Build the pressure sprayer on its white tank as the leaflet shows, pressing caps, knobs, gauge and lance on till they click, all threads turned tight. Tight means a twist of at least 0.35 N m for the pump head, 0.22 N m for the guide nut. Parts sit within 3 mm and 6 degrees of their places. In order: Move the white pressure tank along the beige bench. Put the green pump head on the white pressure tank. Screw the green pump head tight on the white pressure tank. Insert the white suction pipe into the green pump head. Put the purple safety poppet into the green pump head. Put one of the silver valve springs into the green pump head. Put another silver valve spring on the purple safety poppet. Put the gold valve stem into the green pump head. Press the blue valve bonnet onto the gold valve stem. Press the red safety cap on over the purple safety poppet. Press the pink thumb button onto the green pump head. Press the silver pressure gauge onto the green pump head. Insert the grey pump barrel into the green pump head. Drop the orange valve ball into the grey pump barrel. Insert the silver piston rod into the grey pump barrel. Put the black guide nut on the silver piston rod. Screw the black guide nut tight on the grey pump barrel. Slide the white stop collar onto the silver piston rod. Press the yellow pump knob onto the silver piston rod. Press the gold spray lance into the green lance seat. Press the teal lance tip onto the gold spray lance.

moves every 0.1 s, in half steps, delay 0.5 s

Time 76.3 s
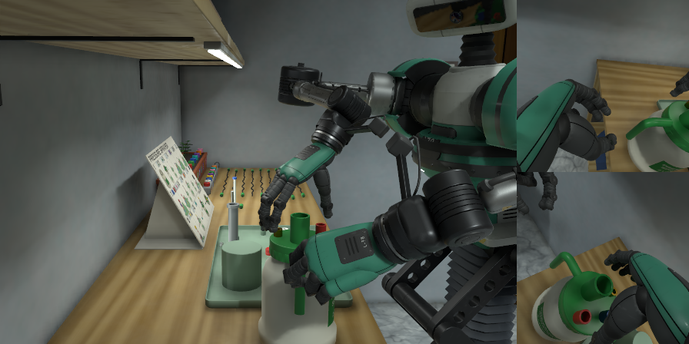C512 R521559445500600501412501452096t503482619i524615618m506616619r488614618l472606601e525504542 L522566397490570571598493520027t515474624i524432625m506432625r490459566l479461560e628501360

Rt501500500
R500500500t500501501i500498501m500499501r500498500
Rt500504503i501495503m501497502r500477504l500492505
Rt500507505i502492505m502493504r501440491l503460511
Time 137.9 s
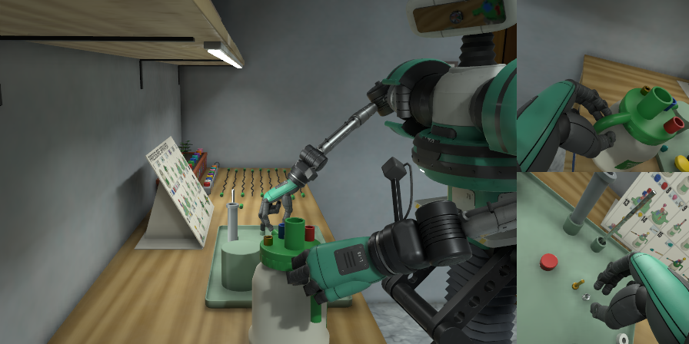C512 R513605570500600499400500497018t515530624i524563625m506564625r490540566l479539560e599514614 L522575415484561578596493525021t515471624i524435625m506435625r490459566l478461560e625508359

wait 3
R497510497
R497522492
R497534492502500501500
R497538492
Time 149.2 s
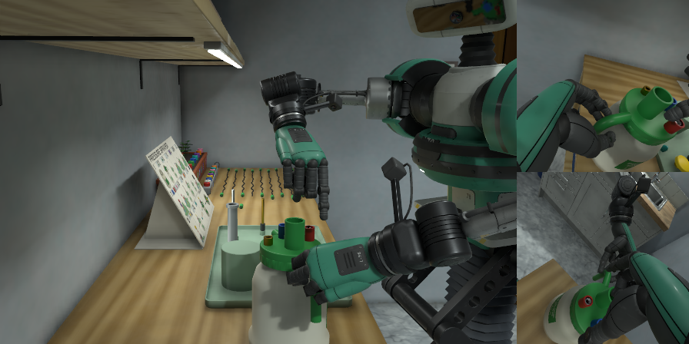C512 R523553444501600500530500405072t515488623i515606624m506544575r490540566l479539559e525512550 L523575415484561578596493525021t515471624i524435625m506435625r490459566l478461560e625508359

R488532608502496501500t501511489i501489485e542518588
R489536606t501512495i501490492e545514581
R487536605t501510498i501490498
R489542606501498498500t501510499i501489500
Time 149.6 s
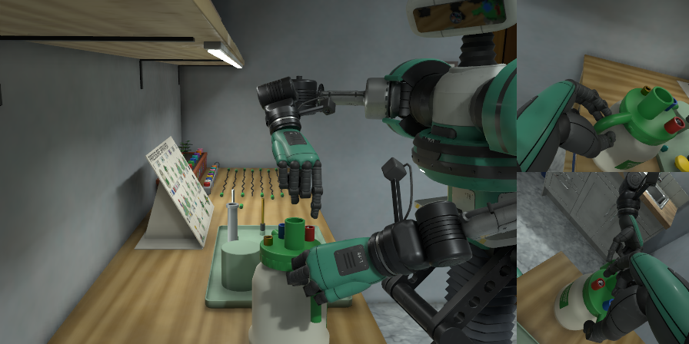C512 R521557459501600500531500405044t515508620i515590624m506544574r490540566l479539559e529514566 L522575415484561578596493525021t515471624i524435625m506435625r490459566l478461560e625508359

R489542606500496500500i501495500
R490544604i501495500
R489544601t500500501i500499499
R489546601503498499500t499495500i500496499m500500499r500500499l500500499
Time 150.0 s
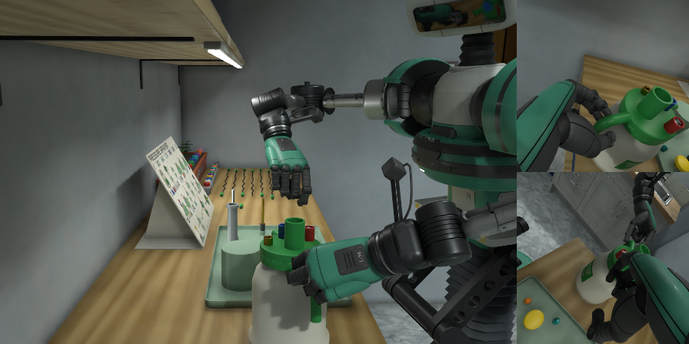C512 R518563478500600500532500405024t516520607i516576608m506544574r490540566l479539559e536517580 L522575415484561578596493525021t515471624i524435625m506435625r490459566l478461560e625508359

R488546603503496499500t500497500i500498500m500500501r499500500l501500500e548494537
R488544603t500501499i500500501m500500501r499500500
R486540602500496500500i500499499m500500499r500500499l500500499
R487542605t500501500i500499500m500500499r501500500l500500501
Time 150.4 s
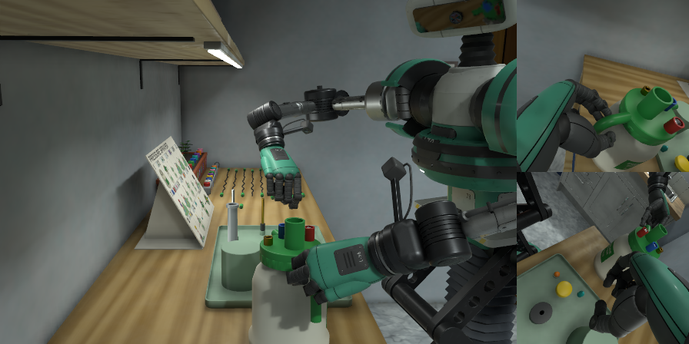C512 R516571500500600499534499406010t517530606i518566608m506544574r490540566l479539559e548520594 L523575415484561578596493525021t515471624i524435625m506435625r490459566l478461560e625508359

R485538606i500499500m500500501l500500501
R483536605500498500500t500502500i500498500m500500499r500500499l500501499
R481536605t501500500i500499500m500500501r500500501l501500500
R481536605502496501500t501502499i501498499m500500499r500500499l500500499
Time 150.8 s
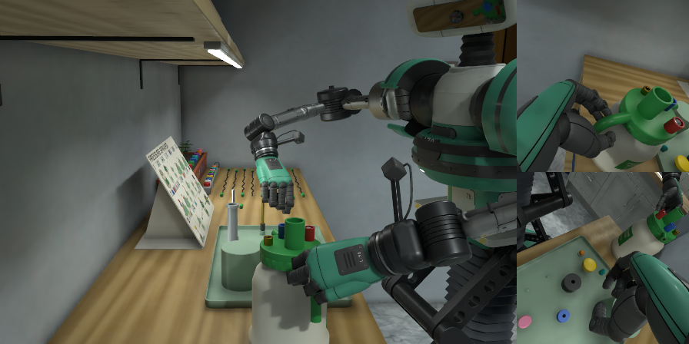C512 R513582523500600500536500407010t517529606i518564608m506544574r490540566l479539559e561519604 L523575415484561578596493525021t515471624i524435625m506435625r490459566l478461560e625508359

R485536589t500501500i500501500m500500501r500500501l500500501
R489534558
R494528530
hold
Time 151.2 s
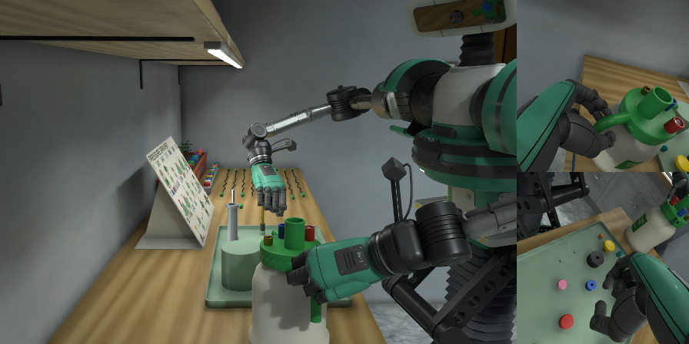C512 R510590545500600499537499407008t517530606i518562608m506543573r490540565l479539559e567519607 L523575415484561578596493525021t515471624i524435625m506435625r490459566l478461560e625508359

hold
Ri500499500
hold
R502502501
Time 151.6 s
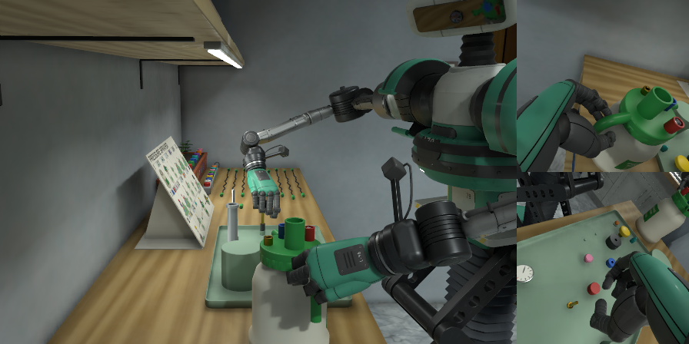C512 R507596560500600500539500408007t518531606i518563607m506543574r490540566l479539560e568520608 L523575415484561578596493525021t515471624i524435625m506435625r490459566l478461560e625508359

R504508502
R508516501
R512524503
R512530503
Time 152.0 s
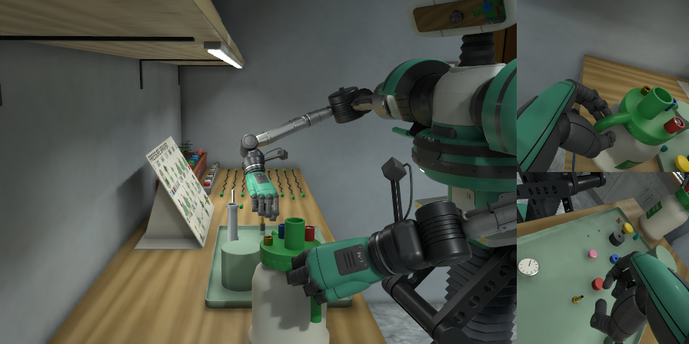C512 R507598561500600500539500408007t517531606i518563608m506543574r490540566l479539560e568520607 L523575415484561578596493525021t515471624i524435625m506435625r490459566l478461560e625508359

R510534502498500499500
R506536500
R502536501
R500534500
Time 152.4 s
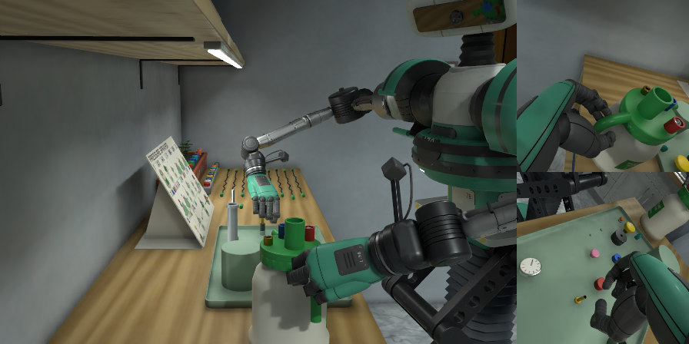C512 R508600561500600500539501408007t517531606i518562608m506543574r490540566l479539560e568521607 L523575415484561578596493525021t515471624i524435625m506435625r490459566l478461560e625508359

R498528499
R500520500e493502495
R500510500e493496497
hold
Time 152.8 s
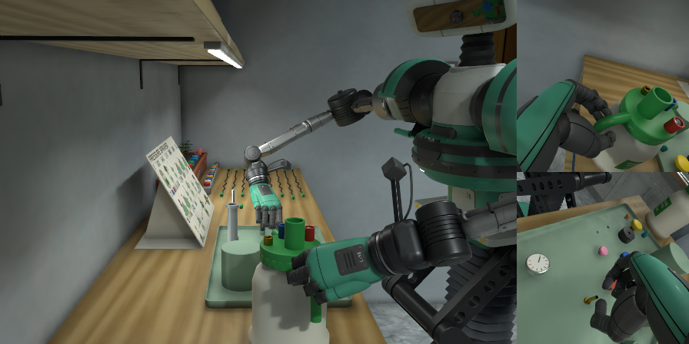C512 R509608562500600500539500408007t517531606i518562608m506543574r490540566l479539560e567523607 L523575415484561578596493525021t515471624i524435625m506435625r490459566l478461560e625508359

hold
hold
hold
Rt500505500i500495500
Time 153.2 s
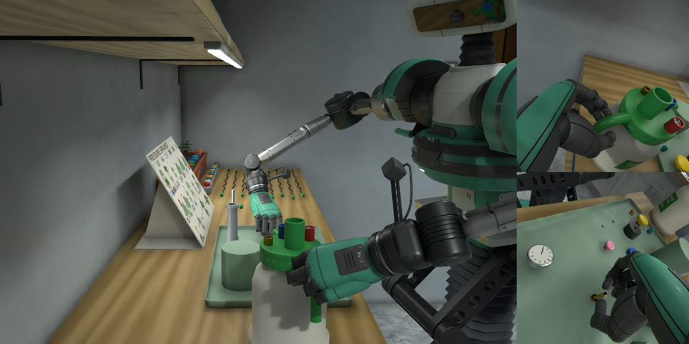C512 R509613562500600500539500408007t517531606i518562608m506543574r490540566l479539560e565524606 L523575415484561578596493525021t515471624i524435625m506435625r490459566l478461560e625508359

hold
Ri500495500
Ri500497500
Rt500501500
Rt500502500i500499500
Rt500499499i500498499
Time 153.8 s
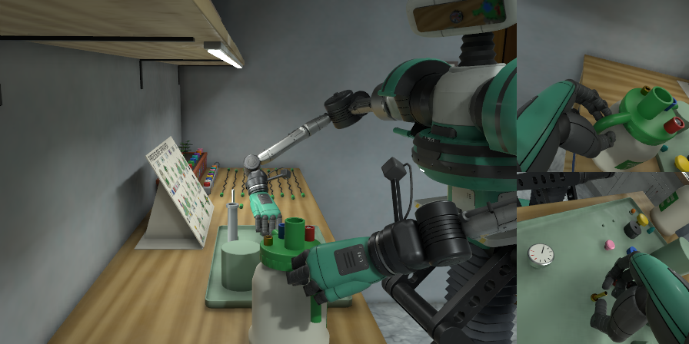C512 R509613562500600500539500408003t517533606i518560608m506543574r490540566l479539560e565523606 L523575415484561578596493525021t515471624i524435625m506435625r490459566l478461560e625508359

Rt501501498i501496498m500500498r500500498l500500498
R500488489500502500500m500500497r500500497
R502466475500506500500m500500497l501500497
R500448448500510500500t500502500m500500497r500500497
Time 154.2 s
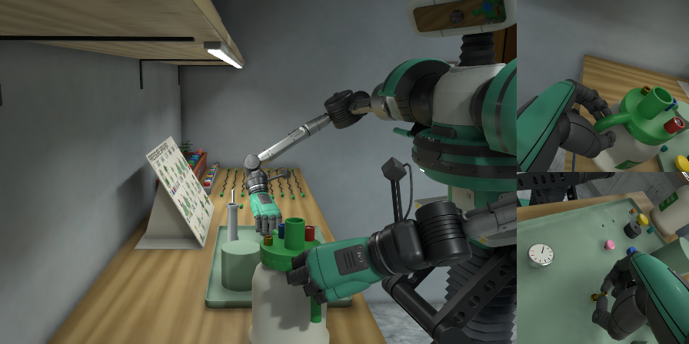C512 R509613562500600500539500408000t517536606i518557608m506543574r490540566l479539560e565523606 L523575415484561578596493525021t515471624i524435625m506435625r490459566l478461560e625508359

R500446420502514501500m500500497r500500497l501501498
R496448399500518500500m500500497l500500498
R495452392500520500500m500500497r500501498l500500498
R492454393500518500500m500501498l500501498
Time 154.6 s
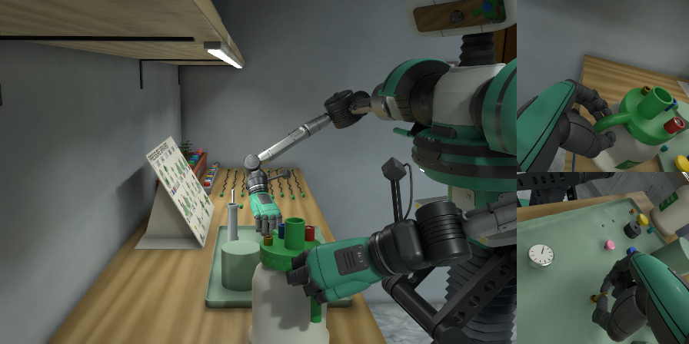C512 R509611560500600500538500407000t518536605i519554607m506543572r490540564l478539558e566523606 L523575415484561578596493525021t515471624i524435625m506435625r490459566l478461560e625508359

R490454392500518500500
R490454392500520500500r499501499
R490454392500520500500e457496474
R490452392500520500500
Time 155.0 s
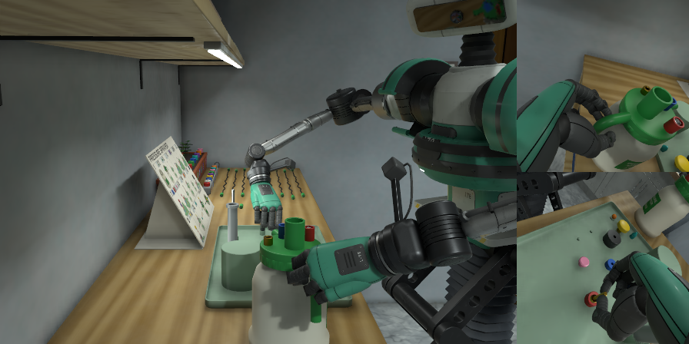C512 R509601544500600500528500404000t518537606i519554607m506543568r491540561l479540555e565521606 L523575415484561578596493525021t515471624i524435625m506435625r490459566l478461560e625508359

R489452394500518500500
R492450393497518501500
R494448394497520501500
R495448396500520500500e448484448
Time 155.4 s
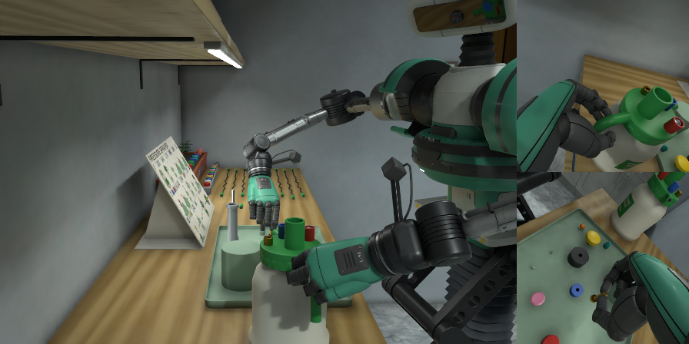C512 R507591522500600501515501401000t518537606i519554607m506544566r490541559l479541554e557522601 L523575415484561578596493525021t515471624i524435625m506435625r490459566l478461560e625508359

R495446396500520500500e446478441
R497446395500520500500e447474435
R504446396500520500500
R508444397499518502500
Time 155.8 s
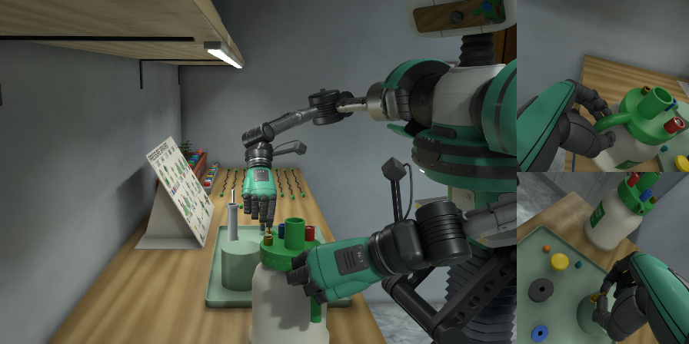C512 R506583503500600501504501400000t518537606i519554607m506544566r490541559l479541554e549522595 L523575415484561578596493525021t515471624i524435625m506435625r490459566l478461560e625508359

R512442397499518502500
R518444397499520502500
R525448398500520500500
R526462411498518499500e478470426
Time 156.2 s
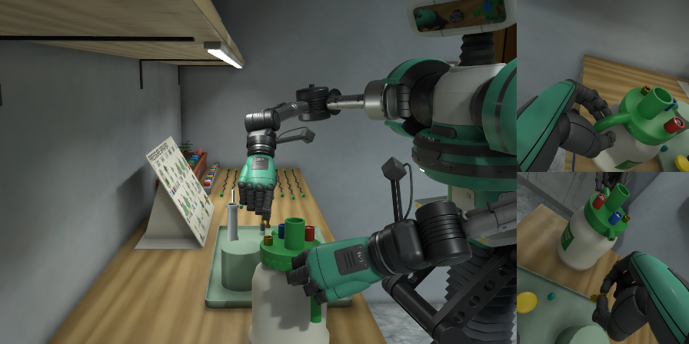C512 R505572482500600501490501400000t518537606i519554607m506544566r490541559l479541554e538518583 L523575415484561578596493525021t515471624i524435625m506435625r490459566l478461560e625508359

R521484437498512499500
R513502464499508502500
R507510488
R501508498
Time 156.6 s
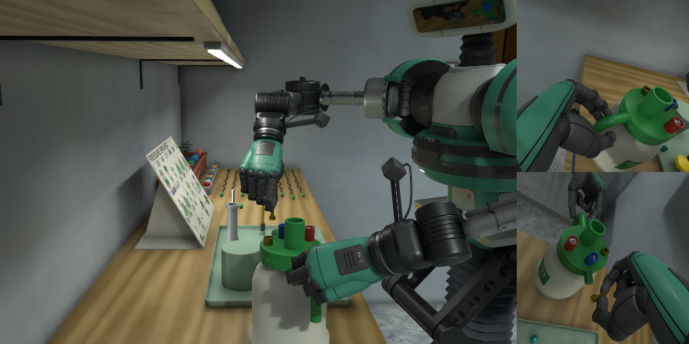C512 R508560458500600501476501403000t518537606i519554607m506544566r490541559l479541554e528511563 L523575415484561578596493525021t515471624i524435625m506435625r490459566l478461560e625508359

R499506502
hold
hold
hold
